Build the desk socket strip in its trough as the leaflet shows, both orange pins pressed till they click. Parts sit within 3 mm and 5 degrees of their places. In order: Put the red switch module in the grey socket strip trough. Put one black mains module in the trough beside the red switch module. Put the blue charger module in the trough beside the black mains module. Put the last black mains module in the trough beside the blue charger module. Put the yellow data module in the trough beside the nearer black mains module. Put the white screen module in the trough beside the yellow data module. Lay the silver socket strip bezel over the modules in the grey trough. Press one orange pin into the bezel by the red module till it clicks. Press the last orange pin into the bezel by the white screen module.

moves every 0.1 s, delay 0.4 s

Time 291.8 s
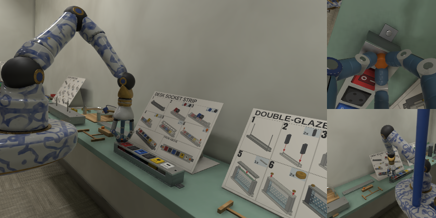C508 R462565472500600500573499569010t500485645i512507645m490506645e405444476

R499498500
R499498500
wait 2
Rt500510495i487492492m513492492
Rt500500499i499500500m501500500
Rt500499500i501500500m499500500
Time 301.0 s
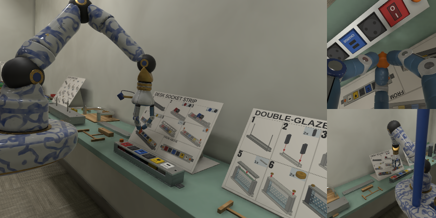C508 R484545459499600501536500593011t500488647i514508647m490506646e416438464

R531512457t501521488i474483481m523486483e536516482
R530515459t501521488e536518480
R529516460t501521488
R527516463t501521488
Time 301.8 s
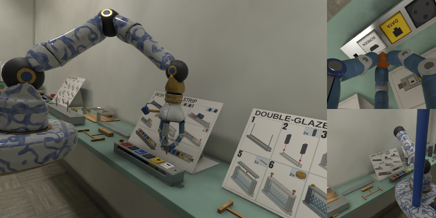C508 R512552422499600500536500593011t500488646i514508646m490506646e447451452

Rt501515492i481486488m516490490
Rt501515492
R500500500t501516492
R500503499500500502500t501516492i480487487
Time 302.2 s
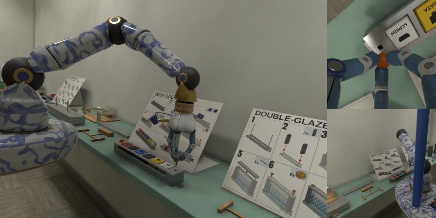C508 R519556413499600500536500593011t500488646i514508646m490506646e455457447

R500507499500500504500t501516492
R500508499t501516491
R500508499t501516491
R500506500500500500500t501516492
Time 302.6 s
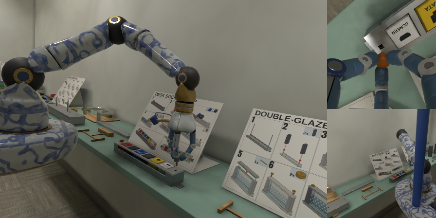C508 R519556413500600500537500593011t500487647i514508647m490506646e455457447

R500506500t501516492i480486487
R500506500t501516492m516490490
R500506500t501516491
Rt501516491
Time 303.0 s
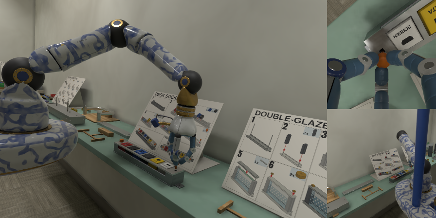C508 R519559413496600500537501593011t500487647i514508647m490506646e457460447

Rt502518490i478485485m518489488
Rt502520489i475484483m520488486
Rt502521487i473482480m523486483
R500502500t502521488
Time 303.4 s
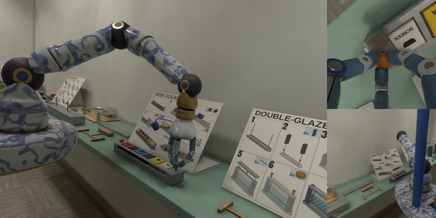C508 R519562413496600500537501593011t500487647i514508647m490506646e458461447

R500506500t502521488
R500509500t502521488m522486484
R500510500t502521488
R500511500t502521488i474483481
Rt502521487m522487484
Rt502521487
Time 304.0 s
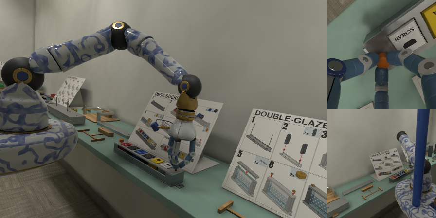C508 R519563413496600500537501593011t500488646i514508647m490506646e458461447

R500506501i473485481m524486482
hold
R500505501
R500501501
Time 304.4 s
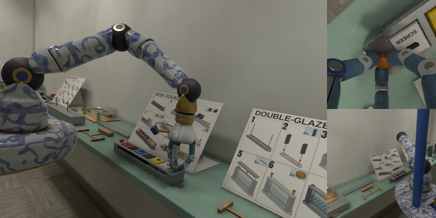C508 R519565413496600500537501593010t500488646i514508646m490506646e459463447

R500498501
R500497500
Rt500519489i476486484m521488485
Rt500520488i475485482m523487483
Rt500521488i474484481m524486482
Rt500516491i479487487m519489487
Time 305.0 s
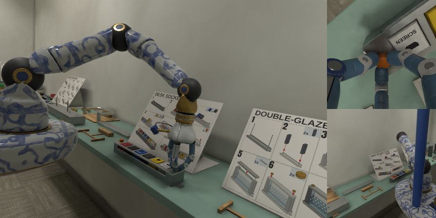C508 R519565413496600500537501593010t500488646i513508646m490506645e459462447

Rt500506497i493496496m507496496
Rt500499500i500501500m499500500
Rt500499500i501501500m499501500
Rt500499500i501501500m499501500
Rt500498499i501501499m499501499
Rt500494499i504502499m495503499
Rt500489500i508504500m491505501
Ri506503500m491505501
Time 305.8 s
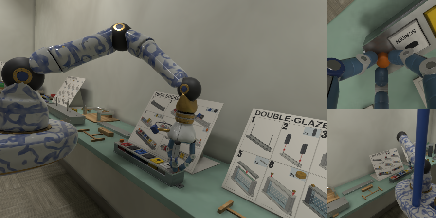C508 R519564413496600500537501593015t500485647i516509647m488507646e458462447

hold
hold
hold
hold
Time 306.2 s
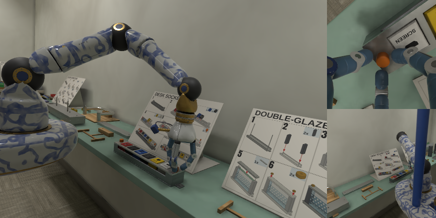C508 R519564413496600500537501593029t500477646i521512647m482511646e458462447

hold
R500492500
R499482501
R494472501
R488467501t500497500i502501500m497501500
R480465501501500500500t500492500i507504500m492504500e477470500
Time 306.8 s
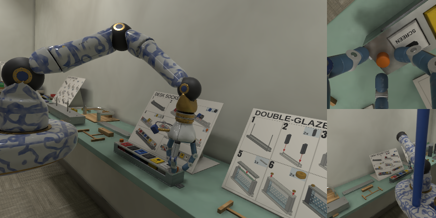C508 R519564413496600500537501593036t500474647i523513646m478513646e458462447

R473466501501500499500t500487500i512507500m488507500e471467499
R470469501501500499500t500484500i515509500m485509500
R473473502501500500500t500486500i513507500m487508500
R479480502
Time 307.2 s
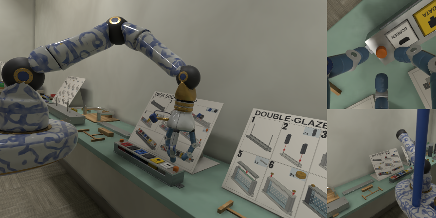C508 R516553413496600500537501593037t500473647i523513646m477513646e454456447

R486487501i504502500m496502500
R493493500500500500500
hold
R500500500
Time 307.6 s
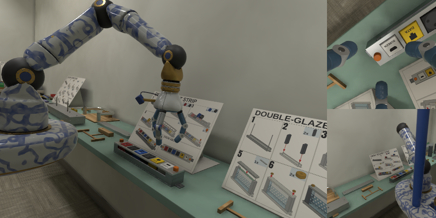C508 R505540413499600502537499593071t500456647i537522647m462522647e441442447

hold
hold
hold
hold
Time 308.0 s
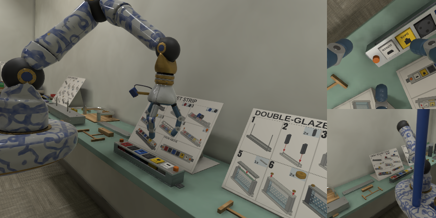C508 R501536413499600502537499593079t500452647i541523647m459524647e437439446

hold
hold
hold
hold
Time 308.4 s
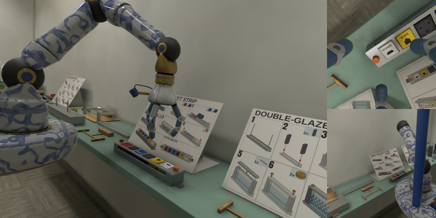C508 R501537414499600502537499593079t500452647i541523647m459524647e437439447

hold
hold
hold
hold
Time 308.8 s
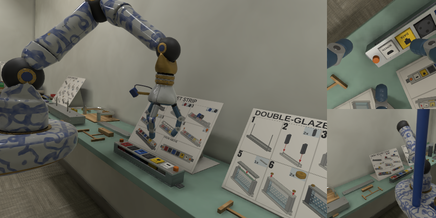C508 R501537414499600502537499593079t500452647i541523647m459524647e437439447

done
